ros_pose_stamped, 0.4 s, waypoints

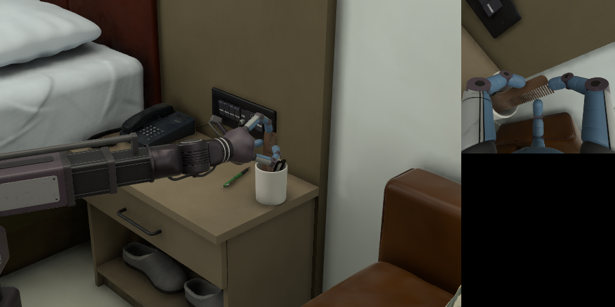R 442 -700 669, 71 -69 -14, -55 -66 52, 42, tips 0 -31 133, 22 13 131, -26 15 132. Camera -1244 -699 1431, 90 5 -43, 5 -100 -1
pose: {position: {x: 0.4418, y: -0.7002, z: 0.6688}, orientation: {x: 0.749, y: -0.085, z: 0.518, w: 0.404}}
gripper: {position: 0.0421}
thumb: {thumb_x: 0.0000, thumb_y: -0.0308, thumb_z: 0.1329}
index: {index_x: 0.0224, index_y: 0.0130, index_z: 0.1309}
middle: {middle_x: -0.0264, middle_y: 0.0150, middle_z: 0.1322}

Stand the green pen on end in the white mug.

pose: {position: {x: 0.4418, y: -0.7002, z: 0.6687}, orientation: {x: 0.749, y: -0.085, z: 0.518, w: 0.404}}
gripper: {position: 0.0527}
thumb: {thumb_x: 0.0000, thumb_y: -0.0341, thumb_z: 0.1363}
index: {index_x: 0.0302, index_y: 0.0175, index_z: 0.1361}
middle: {middle_x: -0.0299, middle_y: 0.0171, middle_z: 0.1363}
